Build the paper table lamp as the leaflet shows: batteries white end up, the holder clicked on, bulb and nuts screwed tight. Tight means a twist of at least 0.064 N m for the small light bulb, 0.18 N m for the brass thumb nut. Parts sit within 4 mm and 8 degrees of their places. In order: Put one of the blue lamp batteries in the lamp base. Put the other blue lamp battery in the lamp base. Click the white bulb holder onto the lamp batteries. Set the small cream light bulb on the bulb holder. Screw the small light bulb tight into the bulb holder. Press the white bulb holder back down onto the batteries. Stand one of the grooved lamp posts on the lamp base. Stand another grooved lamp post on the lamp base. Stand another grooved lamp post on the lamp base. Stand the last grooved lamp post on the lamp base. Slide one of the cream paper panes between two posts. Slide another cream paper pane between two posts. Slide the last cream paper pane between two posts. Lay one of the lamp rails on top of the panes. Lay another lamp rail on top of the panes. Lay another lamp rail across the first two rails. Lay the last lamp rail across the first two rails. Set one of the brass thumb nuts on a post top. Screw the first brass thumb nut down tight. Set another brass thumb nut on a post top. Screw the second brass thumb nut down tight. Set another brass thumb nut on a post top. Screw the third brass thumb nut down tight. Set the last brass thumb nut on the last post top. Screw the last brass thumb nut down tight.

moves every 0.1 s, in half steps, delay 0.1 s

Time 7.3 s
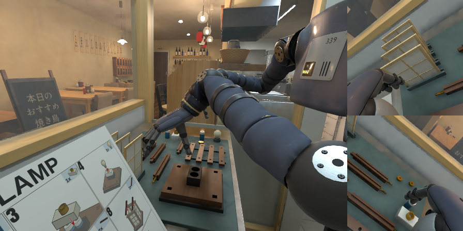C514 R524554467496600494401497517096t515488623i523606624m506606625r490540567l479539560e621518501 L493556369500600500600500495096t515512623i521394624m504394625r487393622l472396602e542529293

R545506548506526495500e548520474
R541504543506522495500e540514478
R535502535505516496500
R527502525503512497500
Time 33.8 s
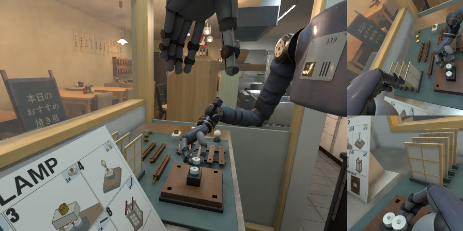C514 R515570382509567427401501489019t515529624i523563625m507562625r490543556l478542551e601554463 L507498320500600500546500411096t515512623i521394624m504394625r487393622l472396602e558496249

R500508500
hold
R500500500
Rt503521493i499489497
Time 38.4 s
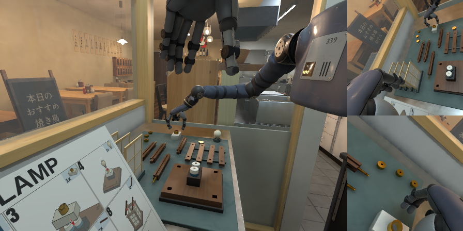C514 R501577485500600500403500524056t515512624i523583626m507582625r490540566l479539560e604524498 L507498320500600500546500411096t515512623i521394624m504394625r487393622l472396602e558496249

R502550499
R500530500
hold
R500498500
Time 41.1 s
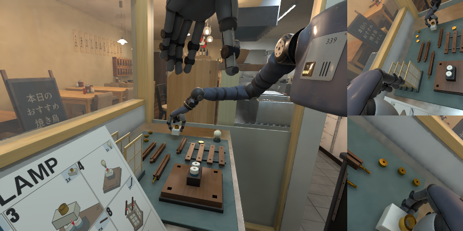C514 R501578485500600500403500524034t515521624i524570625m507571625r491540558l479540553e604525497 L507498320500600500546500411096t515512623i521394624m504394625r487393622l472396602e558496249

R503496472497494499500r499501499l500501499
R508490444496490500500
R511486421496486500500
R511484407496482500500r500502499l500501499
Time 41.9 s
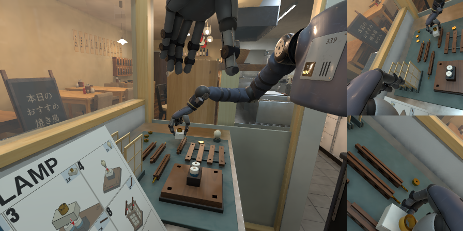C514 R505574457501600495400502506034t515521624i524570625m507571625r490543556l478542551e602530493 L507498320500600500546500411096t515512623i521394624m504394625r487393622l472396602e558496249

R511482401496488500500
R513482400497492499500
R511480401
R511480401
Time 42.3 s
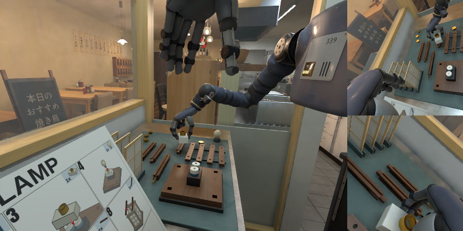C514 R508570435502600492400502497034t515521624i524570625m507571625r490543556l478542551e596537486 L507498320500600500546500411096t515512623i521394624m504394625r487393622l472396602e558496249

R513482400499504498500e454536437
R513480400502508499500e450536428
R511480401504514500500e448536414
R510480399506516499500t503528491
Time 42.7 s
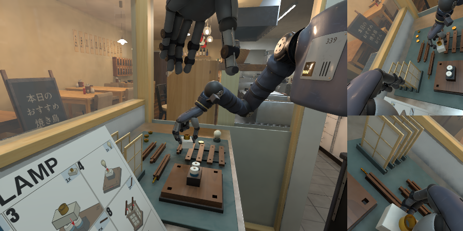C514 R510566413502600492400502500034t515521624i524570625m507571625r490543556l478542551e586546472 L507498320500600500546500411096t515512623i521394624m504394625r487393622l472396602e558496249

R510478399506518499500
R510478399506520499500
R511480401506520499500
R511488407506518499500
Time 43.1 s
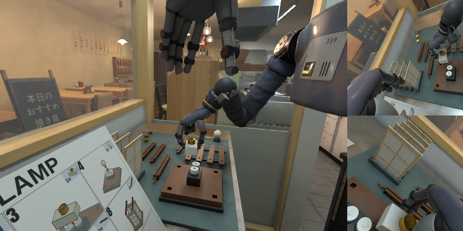C514 R513561391501600496401502514034t515521624i524570625m507571625r490543556l478542551e575551449 L507498320500600500546500411096t515512623i521394624m504394625r487393622l472396602e558496249

R508510435504512500500
R504530465502506499500e499502474
R501526488
R500508500500502500500
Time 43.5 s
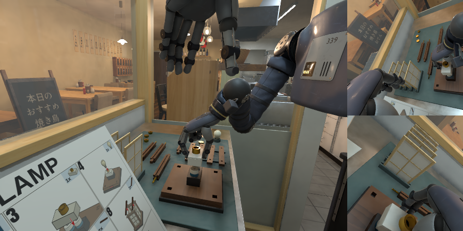C514 R514563376502600500403502524034t515521624i524570625m507571625r490543556l478542551e571552434 L507498320500600500546500411096t515512623i521394624m504394625r487393622l472396602e558496249

hold
hold
R500502500501500502500
R501506502502500504500
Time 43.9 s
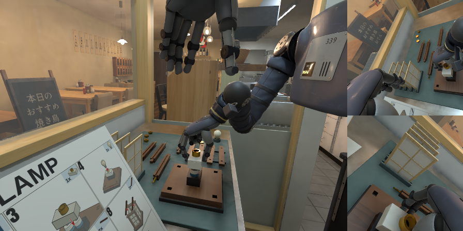C514 R514564376502600500403502525034t515521624i524570625m507571625r490543556l478542551e571552433 L507498320500600500546500411096t515512623i521394624m504394625r487393622l472396602e558496249

R501508502
R501506502
R500506500
R500508500
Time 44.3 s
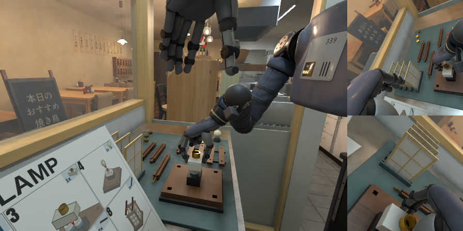C514 R514565376500600501403500525034t515521624i524570625m507571625r490543556l478542551e572552434 L507498320500600500546500411096t515512623i521394624m504394625r487393622l472396602e558496249

R500508500
R500508500
hold
Rt504528492
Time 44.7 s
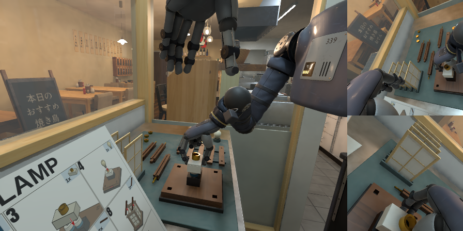C514 R514567376500600501403500525034t515521624i524570625m507571625r490543556l478542551e572553435 L507498320500600500546500411096t515512623i521394624m504394625r487393622l472396602e558496249

hold
hold
R501512502
R501522502
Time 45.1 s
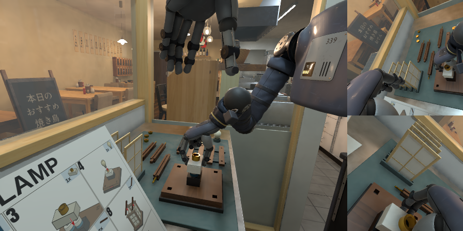C514 R514567376500600501403500525034t516521624i524570625m507570625r490543556l478542551e573553435 L507498320500600500546500411096t515512623i521394624m504394625r487393622l472396602e558496249

R500520500
R500514500
R500512500
R500512500
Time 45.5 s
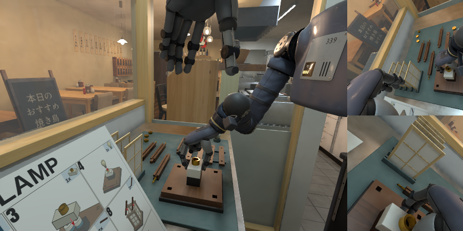C514 R514571376500600501403500525034t516521624i524570625m507570625r490543556l478542551e574554435 L507498320500600500546500411096t515512623i521394624m504394625r487393622l472396602e558496249

hold
hold
R500504500
R500500500
R500498500
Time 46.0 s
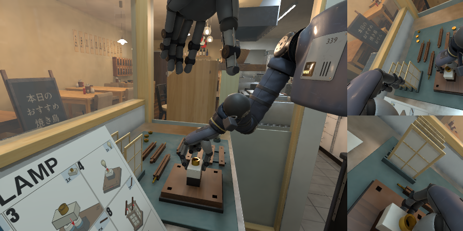C514 R514572376500600500403500525034t516521624i524570625m507570625r490543556l478542551e574554435 L508498320500600500546500411096t515512623i521394624m504394625r487393622l472396602e558496249

R500496500
R500494500
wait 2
Rt501515497i499492498m500493498
Rt500501500i500500501m500499500
Rt500499500i500502500m500501500
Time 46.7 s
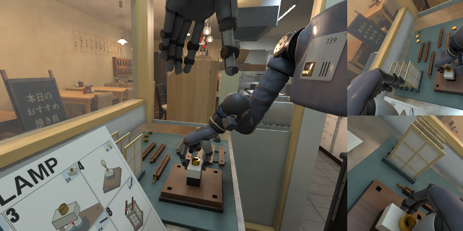C514 R514571376500600501403500525035t516521624i524571625m507571625r490543556l478542551e574554435 L507498320500600500546500411096t515512623i521394624m504394625r487393622l472396602e558496249

Rt500498500i500503500m500503500
Rt500497499i500504499m500504499
Rt500493500i500507500m500508500r500499502l500499501
Ri500507500m499507500r500497503l501497503
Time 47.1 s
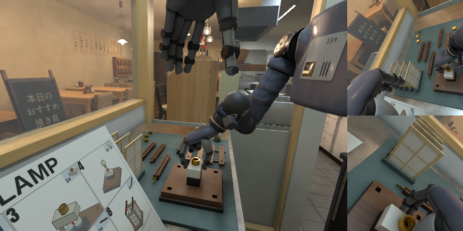C514 R514571376500600501403500525043t516517624i524575625m507575625r490543556l478542551e574554435 L507498320500600500546500411096t515512623i521394624m504394625r487393622l472396602e558496249

Rr500499505l500499504
Rr500499503l500500505
Ri499501500m500501500r500500502l501499504
Rt499500500r500501504l501499504
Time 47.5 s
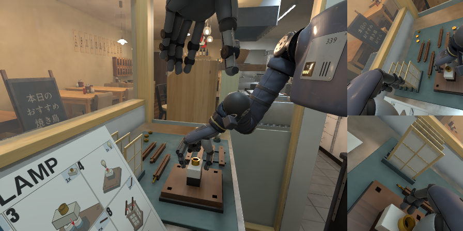C514 R514571376500600501403500525054t516512624i524581625m506581625r490541561l478540556e574554435 L507498320500600500546500411096t515512623i521394624m504394625r487393622l472396602e558496249

Rr500500504l501499503
R500486500r500500502
R500456500500498500500r500500502
R496436500498490496500r500499501
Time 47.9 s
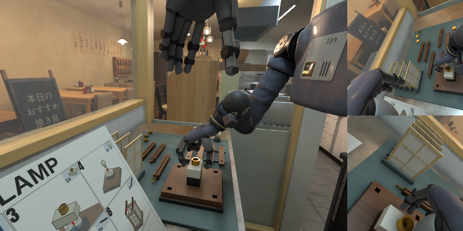C514 R514568376500600501403500525055t515512624i523581625m506581625r490541564l479539559e574553435 L507498320500600500546500411096t515512623i521394624m504394625r487393622l472396602e558496249

R487436499498478490500e459476501
R483442505497470488500r500499501e457474512
R485452511496466491500e460474529
R498464529495466494500e480484548
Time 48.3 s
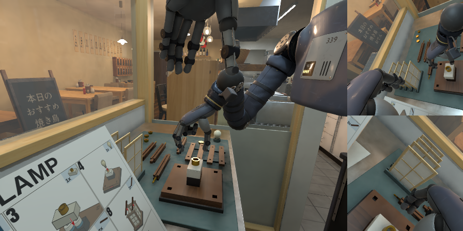C514 R512555377506600499400506507055t515512624i523581625m506581625r490540566l479539560e566549435 L507498320500600500546500411096t515512623i521394624m504394625r487393622l472396602e558495249

R515476559495470498500e509494570
R530484583494472501500
R540486594495472502500
R542488599495472504500
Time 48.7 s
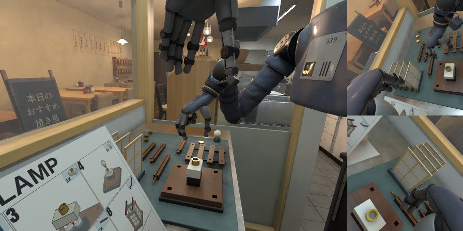C514 R516550390508600497402507484055t515512624i523581625m506581625r490540566l479539560e567547450 L507498320500600500546500411096t515512623i521394624m504394625r487393622l472396602e558496249

R541490602495472504500
R543490601495472504500
R543490601495472504500
R543494601495472504500
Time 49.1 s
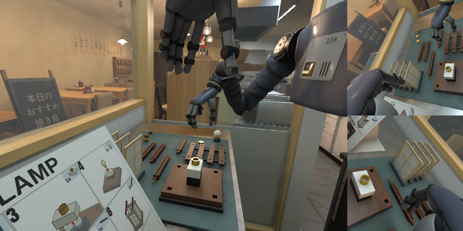C514 R525547413505600495407502462055t515512624i523581625m506581625r490540566l479539560e584543475 L507498320500600500546500411096t515512623i521394624m504394625r487393622l472396602e558496249

R545498600497474503500
R545504596499474503500e618418574
R543510592499474503500e615430547
R543518592499474503500e609452519
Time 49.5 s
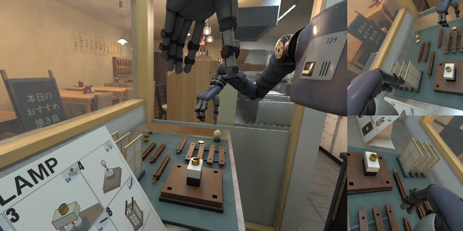C514 R535547435503600494417499444055t515512624i523581625m506581625r490540566l479539560e610526496 L507498320500600500546500411096t515512623i521394624m504394625r487393622l472396602e558495249

R544528594501474502500e598476494
R546536593503474501500e584494478
R547544591505476502500
R547550586507476501500
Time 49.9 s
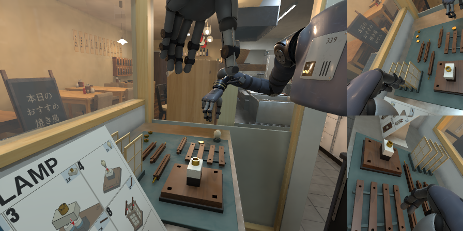C514 R544553455501600495430497429055t515512624i523581625m506581625r490540566l479539560e632520496 L507498320500600500546500411096t515512623i521394624m504394625r487393622l472396602e558495249

R548554584507476501500
R542550575506480499500
R534542562504484500500
R525528541504488500500
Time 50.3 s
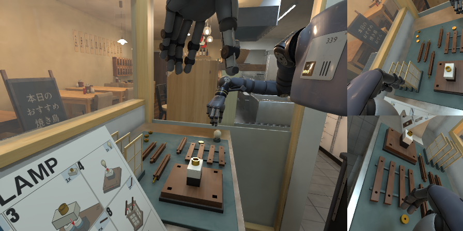C514 R554564473500600499442499418055t515512624i523581625m506581625r490540566l479539560e643520491 L507498320500600500546500411096t515512623i521394624m504394625r487393622l472396602e558495249

R513514518502494499500
hold
hold
hold
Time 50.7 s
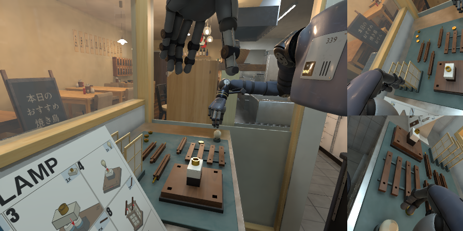C514 R556567477500600500446500416055t515512624i523581625m506581625r490540566l479539560e644520491 L507498320500600500546500411096t515512623i521394624m504394625r487393622l472396602e558495249

R499526498502500499500
R498552496
R499556498
R500548500
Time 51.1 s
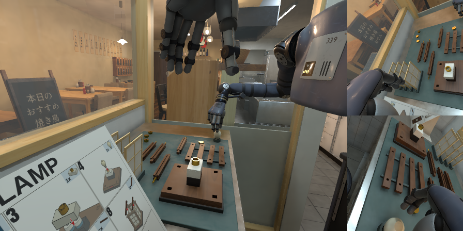C514 R556574476500600500446501416055t515512624i523581625m506581625r490540566l479539560e644521490 L507498320500600500546500411096t515512623i521394624m504394625r487393622l472396602e558495249

R500530500
hold
hold
hold
Rt500505500i500495500m500495500
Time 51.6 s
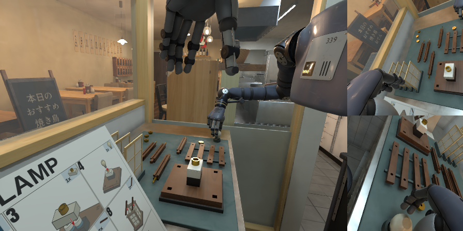C514 R556579476500600500446500416055t515512624i523581625m506581625r490540566l479539560e643523489 L507498320500600500546500411096t515512623i521394624m504394625r487393622l472396602e558495249

hold
Rt500505500i500495500m500495500
Rt500504500i500495500m500495500
Rt500504500i500495500m500495500
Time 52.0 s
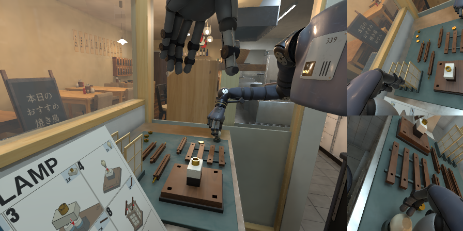C514 R556579476500600500446501416044t515517624i523576625m506576625r490540566l479539560e643523489 L507498320500600500546500411096t515512623i521394624m504394625r487393622l472396602e558495249

Rt500504500i500495500m500495500
Rt500504500i500495500m500495500
Rt500504500i500495500m500495500
Rt500501500i500499500m500499500
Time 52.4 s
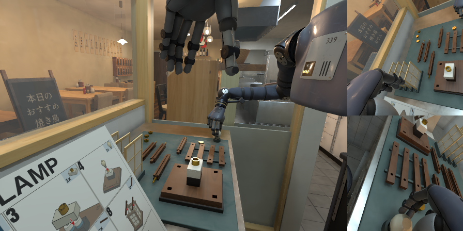C514 R556579476500600500446500416035t515520625i523570626m506570625r490540566l479539560e643523489 L507498320500600500546500411096t515512623i521394624m504394625r487393622l472396602e558495249

Rt501508498i500498499m500498499r500500499l500500499
Rt501515497i499495499m500495498r500500497l500500497
Rt501518496i499492498m500493497l501500497
R500494500r500500497
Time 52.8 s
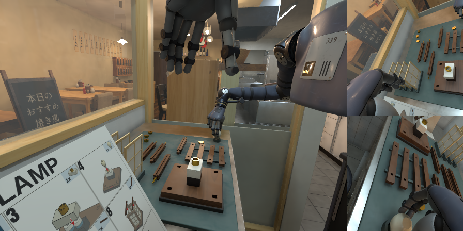C514 R556579476500600500446501416033t515522624i524570625m506570625r490540564l479539558e643523489 L507498320500600500546500411096t515512623i521394624m504394625r487393622l472396602e558495249

R500480500t501517496i499490498m500491497r500500497l501501497
R500470500r500500497
R500464500i499491498r500500497l500500498
R501472497t502518496r500500497l500500498
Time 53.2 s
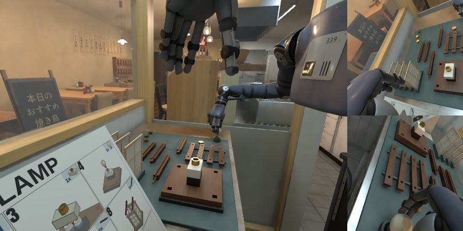C514 R556574476500600501446501416032t515522624i524569625m507569625r491540560l479540554e644522489 L507498320500600500546500411096t515512623i521394624m504394625r487393622l472396602e558495249

R502486499
hold
Rm499492498r499501499l500501499
hold
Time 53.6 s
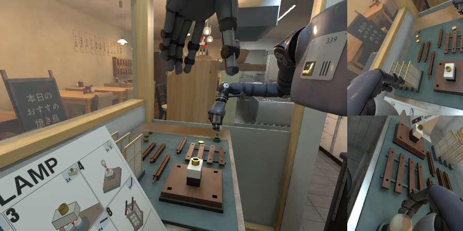C514 R556572476500600500446501416032t515522624i524569625m507569625r491540558l479540553e644521490 L507498320500600500546500411096t515512623i521394624m504394625r487393622l472396602e558495249

R495492489500492500500
R486480469500480500500r500501499l500501499
R479470452500472500500
R477462443500468500500
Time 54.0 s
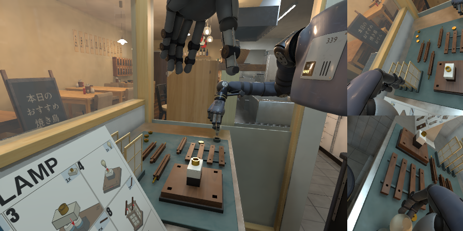C514 R554569472500600501455501411032t515522624i524569625m506569625r490541557l478541552e641520492 L507498320500600500546500411096t515512623i521394624m504394625r487393622l472396602e558495249

R475460439500464500500r500502499
R475460439500464500500
R476460441500466500500
R476460441499464498500
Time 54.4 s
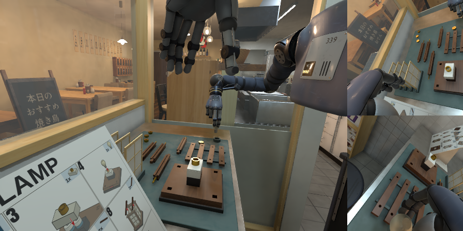C514 R549560458500600501480501402032t515522624i524569625m506569625r490543556l478542551e628516500 L507498320500600500546500411096t515512623i521394624m504394625r487393622l472396602e558495249

R476460441497464499500
R477462443498466501500
R477464443498466501500
R476466441498466501500
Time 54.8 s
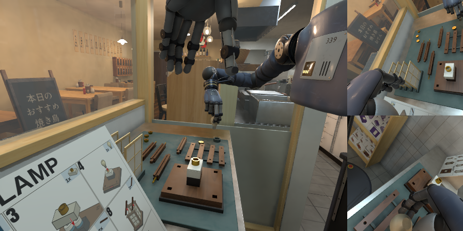C514 R544552446500600502507502400032t515522624i524569625m506569625r490543556l478542551e609511505 L507498320500600500546500411096t515512623i521394624m504394625r487393622l472396602e558495249

R475470439500466500500
R475472439500464500500
R473476440498464501500
R475480439498466501500e410518455
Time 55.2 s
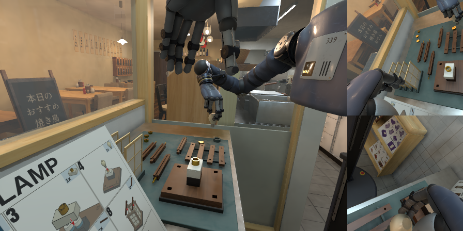C514 R538545432500600501534501406032t515522624i524569625m506569625r490543556l478542551e589521497 L507498320500600500546500411096t515512623i521394624m504394625r487393622l472396602e558495249

R476484441500466500500e413496462
R476488441500464500500e415480466
R476490441500464500500e418474464
R478494440500466500500e423472460
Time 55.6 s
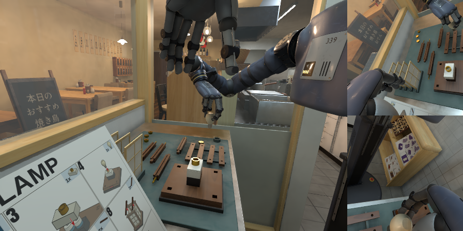C514 R533542419500600502558502419032t515522624i524569625m506569625r490543556l478542551e569521488 L507498320500600500546500411096t515512623i521394624m504394625r487393622l472396602e558495249

R477498438498466501500e427468458
R476500441498464501500e429466453
R476502441500464500500e433466449
R476506441501466502500e439472442
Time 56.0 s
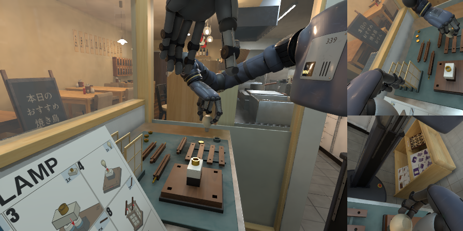C514 R527542405500600502578501438032t515522624i524569625m506569625r490543556l478542551e552514479 L507498320500600500546500411096t515512623i521394624m504394625r487393622l472396602e558496249

R478508440498466501500e444472437
R478508440498464501500e446464437
R476508441501464502500e449464431
R476508441500466500500e453464424
